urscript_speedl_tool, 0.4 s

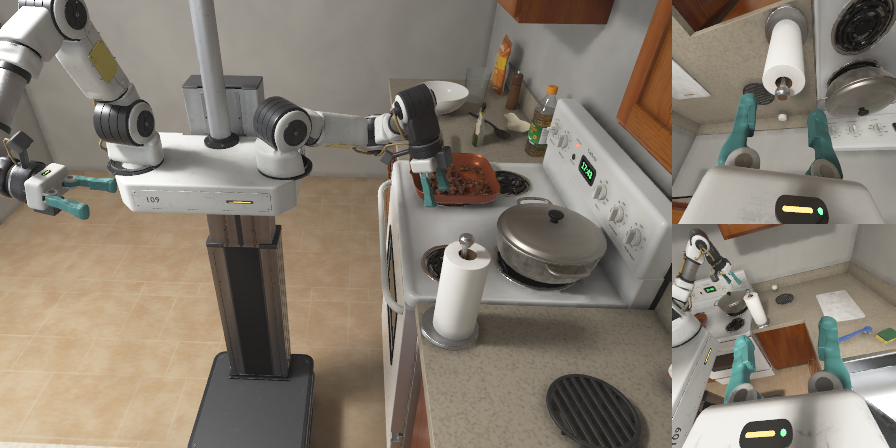R -380 422 651, 97 19 -12, -11 -8 -99, 72. L 211 545 861, 31 94 -14, 53 -5 85, 57. Camera 1838, 0 59 81, 100 0 0

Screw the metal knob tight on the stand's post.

halt
